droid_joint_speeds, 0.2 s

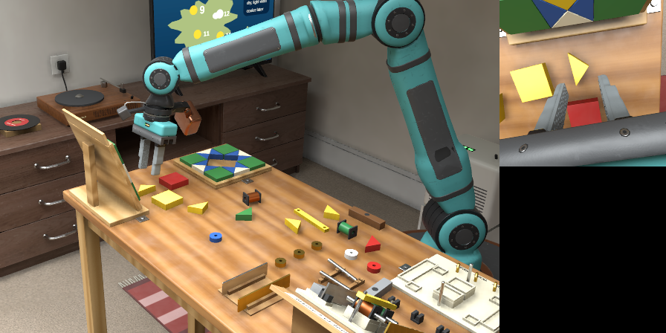R joints 29 19 91 9 61 135, 778 -368 62, 20 4 -98, 21 -98 0, 40. Base. Camera 1343 897 702, -51 -75 -42, -83 55 3

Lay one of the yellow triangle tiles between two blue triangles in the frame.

[-0.01, 0.04, -0.01, 0.06, -0.07, -0.04, 0.64, 0.000, 0.000, 0.00]
